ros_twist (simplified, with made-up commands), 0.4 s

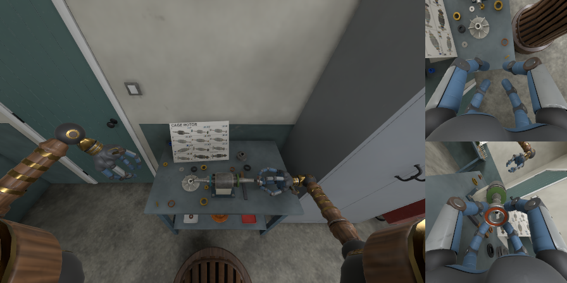R 535 -294 113, 0 100 0, 95 0 31, 55, tips 0 -37 178, 38 -1 178, 0 37 178, -37 0 178. L 495 398 284, 0 -43 -90, -81 -53 25, 48, tips 0 33 179, 33 0 179, 0 -34 179, -33 0 179. Base. Head 0 46. Camera 116 0 895, 69 0 -72, 0 -100 0

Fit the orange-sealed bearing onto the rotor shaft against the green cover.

right_twist: {linear: {x: 0.002, y: 0.147, z: 0.000}, angular: {x: 0.00, y: 0.00, z: 0.00}}
right_gripper: {position: 0.040}
right_thumb: {thumb_x: 0.000, thumb_y: 0.000, thumb_z: 0.000}
right_index: {index_x: 0.000, index_y: 0.000, index_z: 0.000}
right_middle: {middle_x: 0.000, middle_y: 0.000, middle_z: 0.000}
right_ring: {ring_x: 0.000, ring_y: 0.000, ring_z: 0.000}
left_twist: {linear: {x: 0.000, y: 0.001, z: 0.000}, angular: {x: 0.00, y: 0.00, z: 0.00}}
left_gripper: {position: 0.047}
left_thumb: {thumb_x: 0.000, thumb_y: 0.000, thumb_z: 0.000}
left_index: {index_x: 0.000, index_y: 0.000, index_z: 0.000}
left_middle: {middle_x: 0.000, middle_y: 0.000, middle_z: 0.000}
left_ring: {ring_x: 0.000, ring_y: 0.000, ring_z: 0.000}
cmd_vel: {linear: {x: 0.000, y: 0.000}, angular: {z: 0.000}}
head: {pan: 0.00, tilt: 0.00}
